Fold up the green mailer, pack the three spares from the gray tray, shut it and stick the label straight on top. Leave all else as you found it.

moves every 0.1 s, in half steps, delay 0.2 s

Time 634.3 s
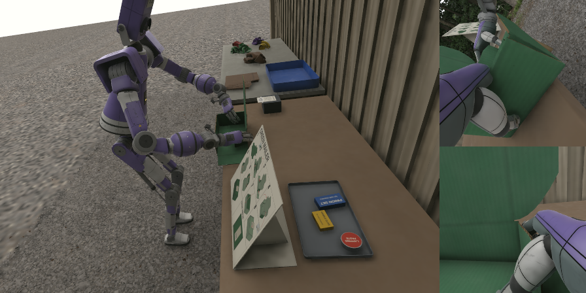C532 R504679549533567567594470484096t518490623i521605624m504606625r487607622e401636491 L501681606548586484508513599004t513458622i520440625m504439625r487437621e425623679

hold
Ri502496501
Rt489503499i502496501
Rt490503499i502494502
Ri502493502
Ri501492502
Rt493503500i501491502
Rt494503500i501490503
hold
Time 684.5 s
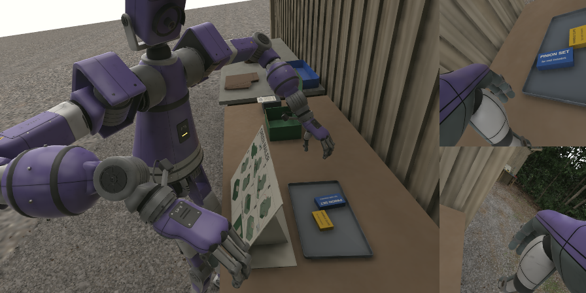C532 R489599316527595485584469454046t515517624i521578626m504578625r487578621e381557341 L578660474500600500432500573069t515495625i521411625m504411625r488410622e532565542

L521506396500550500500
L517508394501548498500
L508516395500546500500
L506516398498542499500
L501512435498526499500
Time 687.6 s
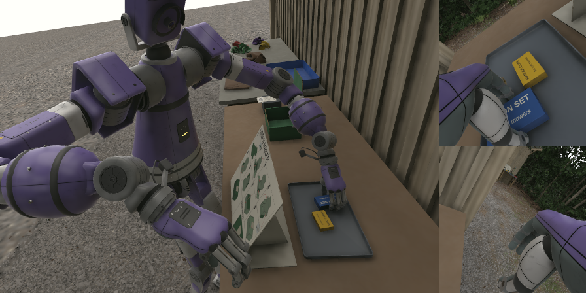C532 R489599316527595485584469454046t515517624i521578626m504578625r487578621e381557341 L576682426500600500490500600048t515486625i521424625m504423626r488424622e546593503

Lt501484498i500508499m500505499r500502499
Li500509499
Lt500485498m500505499
Lr500501500
L500486500
L500458500
L502430510
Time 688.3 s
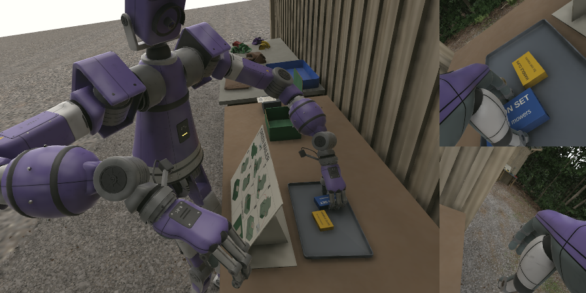C532 R489599316527595485584469454046t515517624i521578626m504578625r487578621e381557341 L576683426500600500490500600045t515486625i521426625m504426625r488426621e546593503

L502416527t500486498i500508499
L510426552500492500500t500487498
L523448577500480500500
L531466596499470502500
L531474607499464502500i500507499m500504500
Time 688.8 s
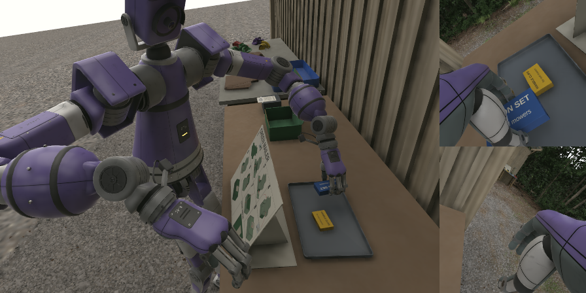C532 R489599316527595485584469454046t515517624i521578626m504578625r487578621e381557341 L577667432501600500488500599045t515486625i521426626m504426625r488425622e547583514

L515480608500458500500
L492490605500456500500t500488499
L477496610500454500500t500489499i500506499
L473498610499454502500t500490499m500503499
L472496612499454502500t500490499
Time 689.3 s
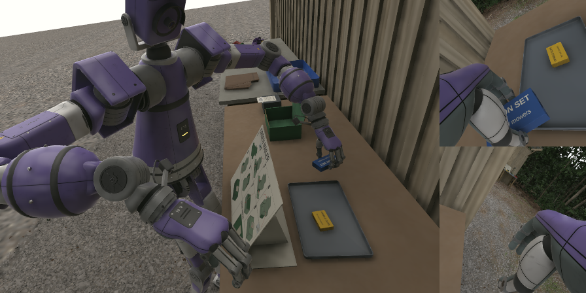C532 R489599316527595485584469454046t515517624i521578626m504578625r487578621e381557341 L582660459501600500456501590045t515486624i521426626m504426626r488425622e539572533

L474494606499456502500t500491499i500505499r500501500
L470496605502454501500
L462496604500452500500t500490499
L452494601500448500500t500488499i500506499e451460533
L446492596498448499500t500487498
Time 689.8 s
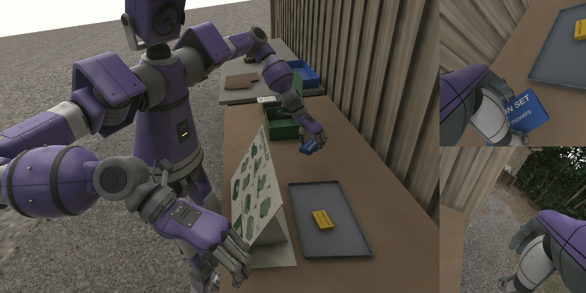C532 R489599316527595485584469454046t515517624i521578626m504578625r487578621e381557341 L575659487500600500425500566045t515486624i521426626m504426626r488425622e528558547

L442494595500448500500
L439494598499448502500t500488499m500504499
L451496599499448502500
L478498602500448500500
L503502606500448500500
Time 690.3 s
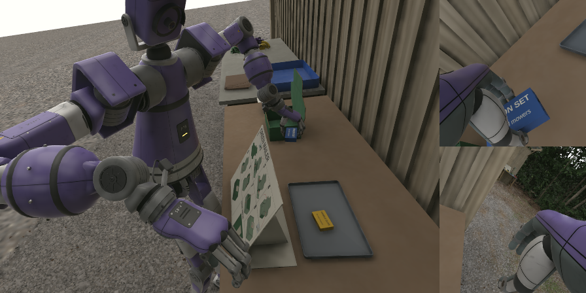C532 R489598316527595485584469454046t515517624i521578626m504578625r487578621e381557341 L561658513500600500403501525045t515486624i521426625m504425626r488425622e514548555

L516504609501446503500
L519502608501446503500
L521502609500446500500
L520502606501448498500
L521502604502450501500
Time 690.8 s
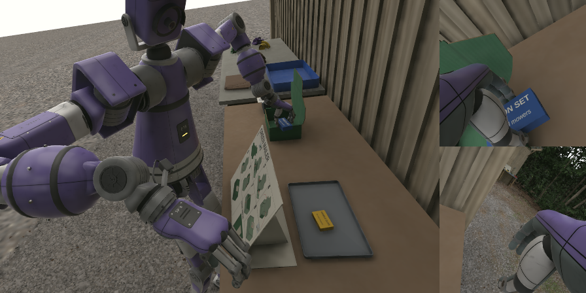C532 R489599316527595485584469454046t515517624i521578626m504578625r487578621e381557341 L560658540500600499403500478045t515486625i521426625m504425626r488425622e507544557

L521500604502448501500
L522500607502448501500
L521502604500448500500
L521502604500448500500
L518500586501456498500
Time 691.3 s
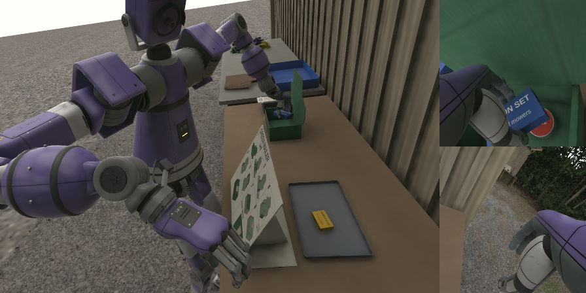C532 R489599316527595485584469454046t515517624i521578626m504578625r487578621e381557341 L566658568500600499424500435045t515486625i521426625m504425626r488425622e510545556

L510500543
L502500512502494501500
hold
hold
hold
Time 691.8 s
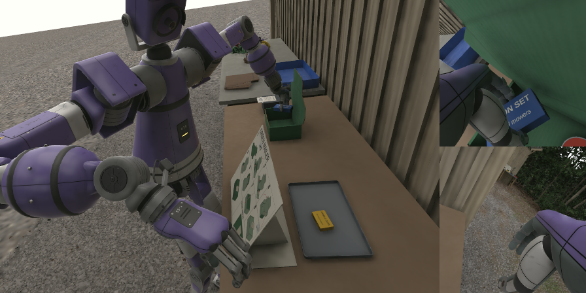C532 R489599316527595485584469454046t515517624i521578626m504578625r487578621e381557341 L569659585501600499445500416045t515486625i521426625m504425626r488425622e516548554

L500532500
L498564499
L502582496
L503576499
L501564498
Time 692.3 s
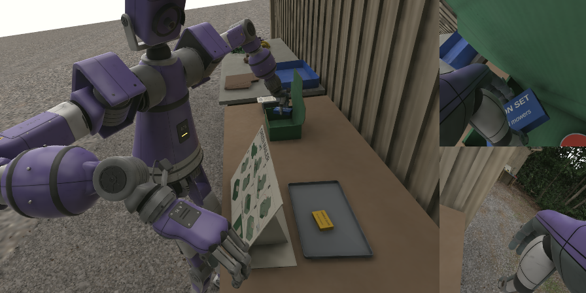C532 R489599316527595485584469454046t515517624i521578626m504578625r487578621e381557341 L568665585500600499445500416045t515486625i521426625m504425626r488425622e519553552

L498554499
L498542499
L499532502t500492499i499505499m500503499
L500518500t500497500i500502500m500501500
Lt500501500i500499500m500499500r500499500
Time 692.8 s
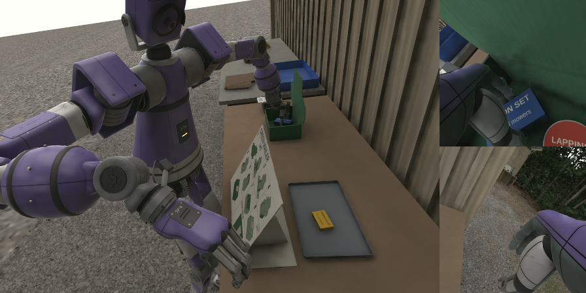C532 R489599316527595485584469454046t515517624i521578626m504578625r487578621e381557341 L569680584500600499445500416045t515486625i521426625m504425626r488425622e528567545

Lt500501500i500498500m500498500r500498500
Lt500501500i500497500m500497500r500497500
Lt500502500i500497500m500497500r500497500
L501504498t500506500i500491500m500492500r500493500
Lt500507500i500490500m500490500r500493500
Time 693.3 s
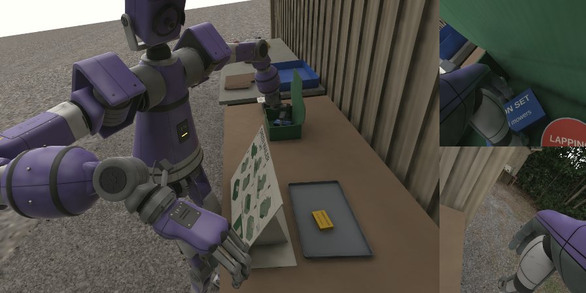C532 R489599316527595485584469454046t515517624i521578626m504578625r487578621e381557341 L569683585501600500446500416048t515488625i521425625m504424625r488424622e529569544

Li500490500m500491500
Li500493500m500493501
L501500498
L499476497t500498500i500501500m500499500
L500444500t501491500i500506500m500502500
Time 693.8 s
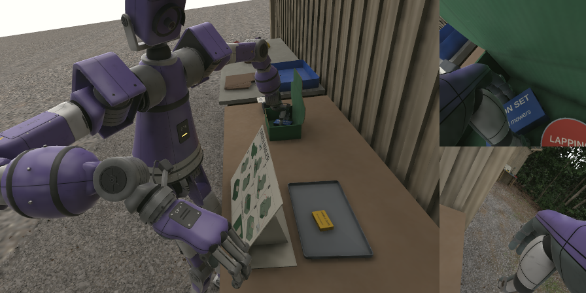C532 R489599316527595485584469454046t515517624i521578626m504578625r487578621e381557341 L569683585501600500446500416064t515493625i521414625m504415625r488416622e529569544

L499412502t501486499i500509500m500505499e458416538
L497400497500502500500t501486499i500508500m500505500e449412537
L495414472500512500500t500498501i500499501m500498500r500495500e451418527
L490442441498526499500t499517502i500489502m500488501r500488500
L486472416499538502500t499526500i500479500m500482500r500486500
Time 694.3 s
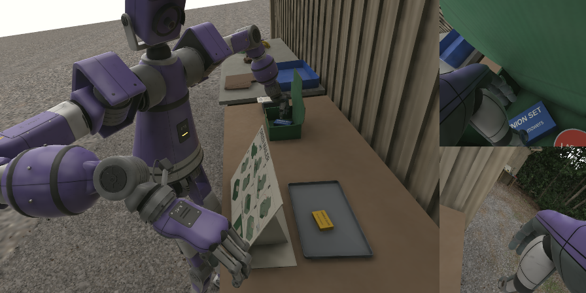C532 R489598316527595485584469454046t515517624i521578626m504578625r487578621e381557341 L569670585500600500446500416050t516483624i521420625m504417625r488416622e522554551

L482488399500544500500t500522499i500485500m500485500r500488500
L479496391498548499500i500490498r500493500
L479496391498550499500t500505499
L481498392497548501500
L479498391499548502500i500499500
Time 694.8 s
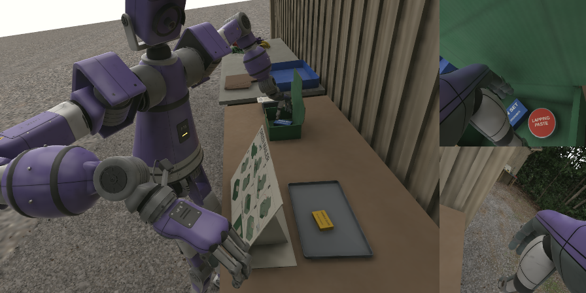C532 R489599316527595485584469454046t515517624i521578626m504578625r487578621e381557341 L564659563501600500421501439092t515507625i521400626m504399625r488399622e513544555

L480496389500548500500
L479496391500548500500
L479496391497548501500
L484498391497550501500
L509500397500548500500
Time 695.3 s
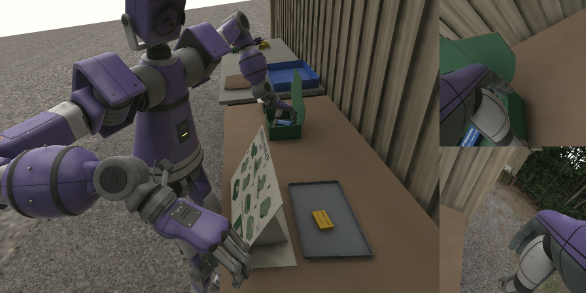C532 R489599316527595485584469454046t515517624i521578626m504578625r487578621e381557341 L559658535501600501402501478095t515508624i521398625m504398625r488398622e512544555

L536504400500546500500
L553506405500544500500
L558506405500546500500
L559506403498546499500
L556506404498546499500
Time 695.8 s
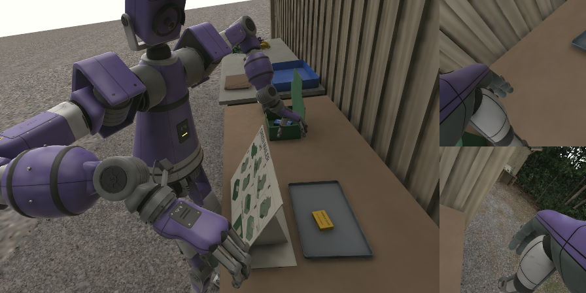C532 R489599316527595485584469454046t515517624i521578626m504578625r487578621e381557341 L563658508500600500402500521095t515508624i521398625m504398625r488398622e520549552

L545504400500544500500
L535502393500544500500
L527502392500544500500
L526504394501542498500
L527504392501542498500
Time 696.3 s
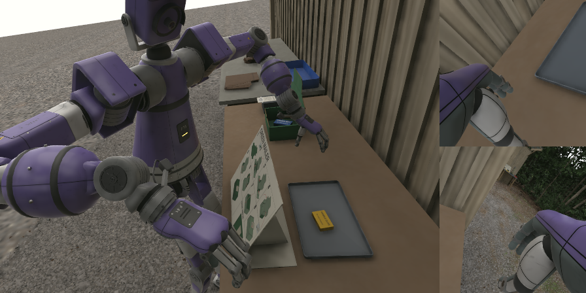C532 R489599316527595485584469454046t515517624i521578626m504578625r487578621e381557341 L576660481500600500418500558095t515508624i521398625m504398625r488398622e530561545

L526504394500542500500e546538437
L518504392500544500500e550530430
L506504394501542498500
L486510396500538500500
L473506395498534499500
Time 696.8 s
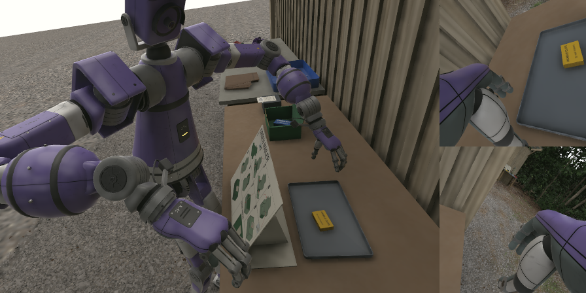C532 R489598316527595485584469454046t515517624i521578626m504578625r487578621e381557341 L582660453500600500446500584095t515508624i521398625m504398625r488398622e541573530

L462510395500534500500
L462510397501534498500
L464508396500536500500
L467508403500532500500e517516418
L477504436498520499500
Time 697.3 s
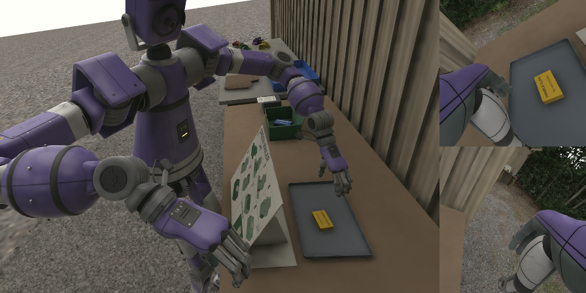C532 R489599316527595485584469454046t515517624i521578626m504578625r487578621e381557341 L575663425500600500476500597095t515508624i521398625m504398625r488398622e549580511

hold
L499502502500502500500
L501500503
L500500500500500500500
hold
